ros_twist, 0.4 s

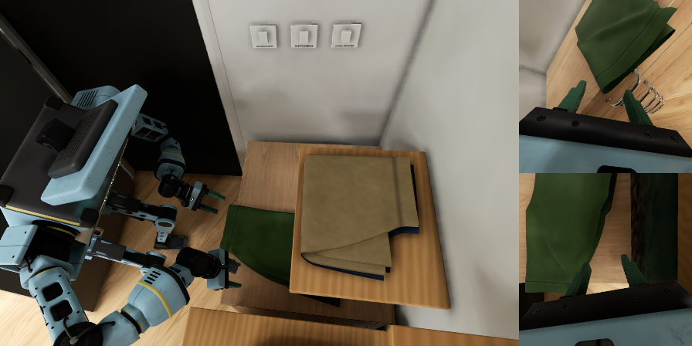R 585 -205 777, 43 8 -90, 18 -98 0, 55. L 449 86 668, 86 -10 -50, -49 -42 -76, 68. Base. Camera 795 -425 1817, -15 50 -86, 99 11 -10

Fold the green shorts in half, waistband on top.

right_twist: {linear: {x: 0.000, y: 0.000, z: 0.000}, angular: {x: 0.00, y: 0.00, z: 0.00}}
right_gripper: {position: 0.055}
left_twist: {linear: {x: 0.001, y: 0.007, z: -0.037}, angular: {x: 0.41, y: -0.40, z: -0.42}}
left_gripper: {position: 0.064}
cmd_vel: {linear: {x: 0.000, y: 0.000}, angular: {z: 0.000}}
